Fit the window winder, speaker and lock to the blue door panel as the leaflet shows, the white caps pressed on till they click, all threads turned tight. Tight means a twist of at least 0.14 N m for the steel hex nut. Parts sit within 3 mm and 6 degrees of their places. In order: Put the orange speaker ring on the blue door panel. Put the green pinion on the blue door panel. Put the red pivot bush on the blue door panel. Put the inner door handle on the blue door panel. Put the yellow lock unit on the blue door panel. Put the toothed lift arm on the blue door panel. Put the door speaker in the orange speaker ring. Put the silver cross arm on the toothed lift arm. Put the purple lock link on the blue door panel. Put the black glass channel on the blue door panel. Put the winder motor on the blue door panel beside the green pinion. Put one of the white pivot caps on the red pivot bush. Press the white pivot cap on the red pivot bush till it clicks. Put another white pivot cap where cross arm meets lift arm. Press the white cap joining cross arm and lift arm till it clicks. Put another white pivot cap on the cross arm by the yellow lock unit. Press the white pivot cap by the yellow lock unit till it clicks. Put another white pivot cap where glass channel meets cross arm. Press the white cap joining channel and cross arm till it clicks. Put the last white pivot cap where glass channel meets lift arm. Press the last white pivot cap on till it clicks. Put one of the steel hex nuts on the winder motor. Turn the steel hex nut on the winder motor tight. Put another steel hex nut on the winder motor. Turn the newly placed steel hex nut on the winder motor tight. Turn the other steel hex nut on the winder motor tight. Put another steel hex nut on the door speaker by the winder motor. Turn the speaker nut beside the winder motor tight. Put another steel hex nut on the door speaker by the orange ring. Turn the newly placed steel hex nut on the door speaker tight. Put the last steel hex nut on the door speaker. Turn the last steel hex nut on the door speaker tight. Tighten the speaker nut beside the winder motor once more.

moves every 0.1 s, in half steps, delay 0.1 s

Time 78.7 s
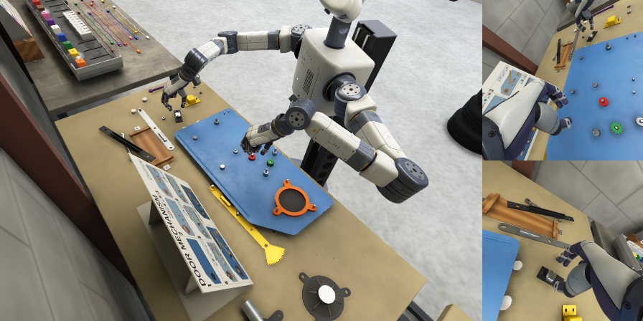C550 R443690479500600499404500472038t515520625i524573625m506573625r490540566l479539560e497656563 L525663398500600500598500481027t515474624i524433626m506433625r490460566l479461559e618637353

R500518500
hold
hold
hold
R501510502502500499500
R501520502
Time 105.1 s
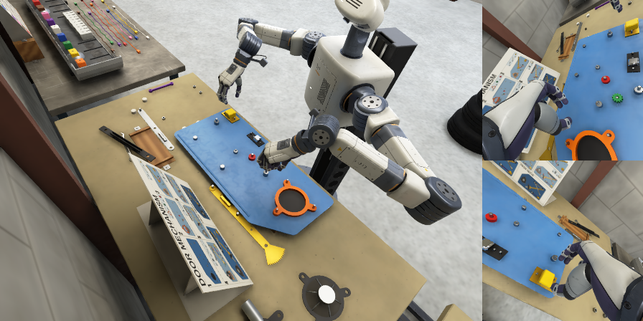C550 R503671476502600497424500435050t514514624i524579625m507580625r490540566l478539560e518644575 L541663380500600500599500484027t515474624i524433626m506433625r490460566l479461559e633637338

B493516539
B491521551
B491525560
B491529568
B491532573
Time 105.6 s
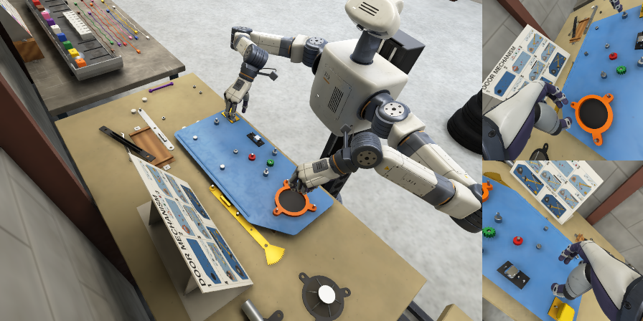C550 R515671439503600498440500420050t514514624i524579625m507580625r490540566l478539560e509644543 L572663354500600500600500505027t515474624i524433626m506433625r490460566l479461559e668637333

B492534576
B495534576
B497533574
B498531570
R499500502500500500500 B500527562
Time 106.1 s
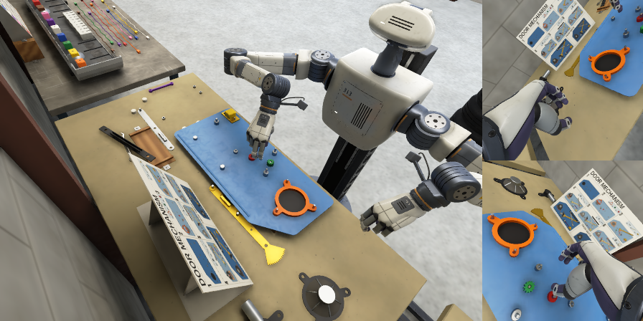C550 R537671399503600499461500408050t514514624i524579625m507580625r490540566l478539560e505644494 L613663330500600500596500529027t515474624i524433626m506433625r490460566l479461559e716637335

B502523553
B502518542
B502513530
B501507517
hold
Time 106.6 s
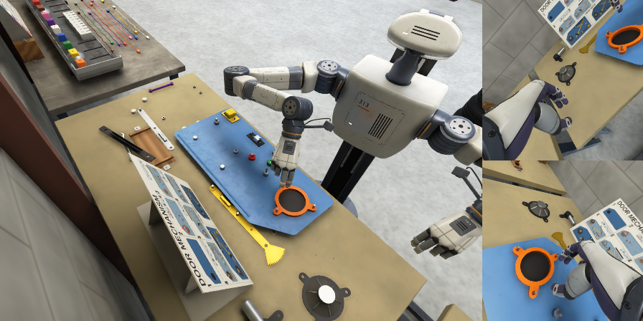C550 R552671378503600500475500403050t514514624i524579625m507580625r490540566l478539560e507644467 L637663321500600500590500543027t515474624i524433626m506433625r490460566l479461559e738637340

hold
hold
hold
hold
hold
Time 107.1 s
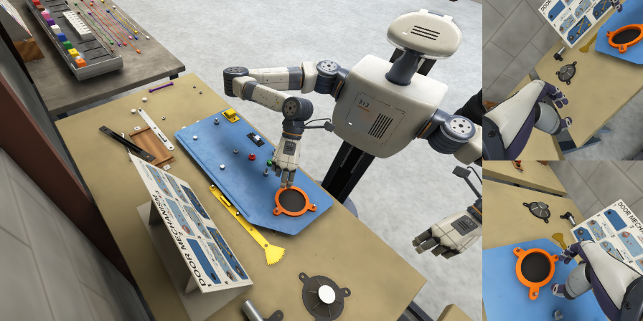C550 R551671378504600499475500403050t514514624i524579625m507580625r490540566l478539560e507644467 L637663321500600500590500543027t515474624i524433626m506433625r490460566l479461559e738637340

hold
hold
Rt504502500i500503500
Rt526514500i501516499m500509502r500500502
Rt548537488i502536493m500533501r499507531l500499511
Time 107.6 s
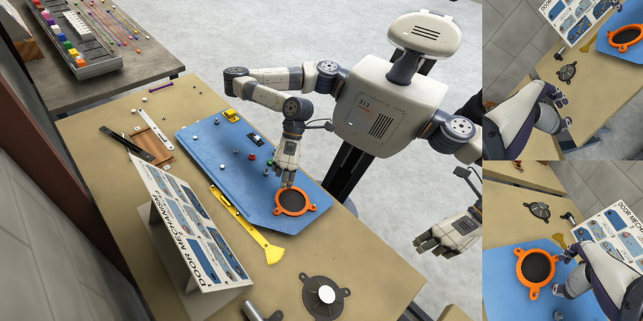C550 R551671378504600499475500403051t522517625i524584625m507581626r490540566l478539560e507644467 L637663321500600500590500543027t515474624i524433626m506433625r490460566l479461559e738637340

Rt551558471i502551481m499555491r494546554l493519539
Rt526568457i501545476m498554482r493591537l483559540
Rt493559459i501527480m498535482r495594504l480581514
Rt483535475i501512488r495559482l485563491
Rt491510493i499500500m499509492r499519487l495522490
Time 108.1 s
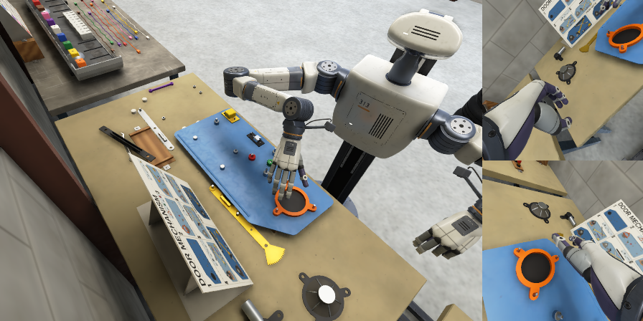C550 R551671378504600499475500403028t562600576i527641600m505646610r483636606l459613595e507644467 L637663321500600500590500543027t515474624i524433626m506433625r490460566l479461559e738637340

Rt497494505i494479517m499487509r499501498l500504497
Rt495479513i490446529m499436516r501461517l503482510
Rt483467512i492422523m501401488r505416502l511445507
Rt471457503i497432509m502416460r507410467l516428483
Rt470462493i500460499m503459454r505443449l514444460
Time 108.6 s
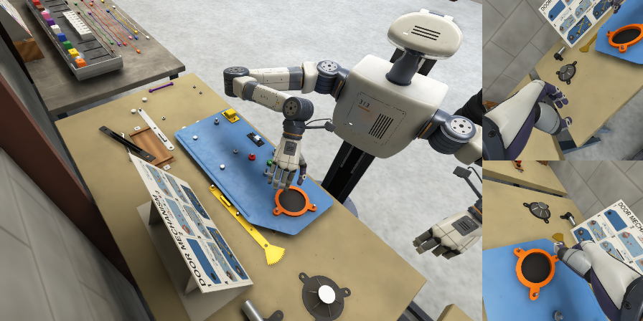C550 R551671378504600499475500403000t543571588i516568629m505553602r487558607l467562600e507644467 L637663321500600500590500543027t515474624i524433626m506433625r490460566l479461559e738637340

Rt480474493i500486498r503482461l510478462
Rt490488495i500496499m500498493l504496480
Rt496498498i500496499m500500495r500499494l501500493
R497500497500506500500t497498499i500495499
R490502488500516500500
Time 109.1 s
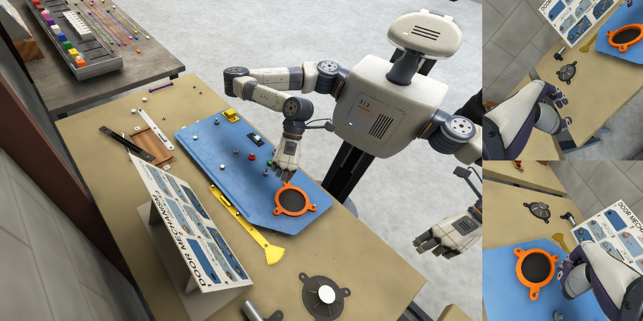C550 R551671378504600499473500404000t522546581i517551625m506544575r490540566l478539560e507644467 L637663321500600500590500543027t515474624i524433626m506433625r490460566l479461559e738637340

R483502478501532502500
R476504468502548501500
R469506459503560503500
R465506454503568503500
R463506453501570504500
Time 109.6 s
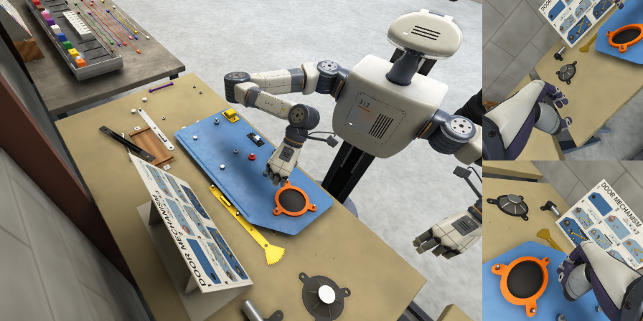C550 R544672369502600500433501426000t521544581i517548624m506544574r490540566l478539560e509643454 L637663321500600500590500543027t515474624i524433626m506433625r490460566l479461559e738637340

R462506451501572504500e523478418
R462506451501572504500e523452424
R465506452501572502500e530432426
R465506452501570502500e534426431
R463506453501572502500e540432432
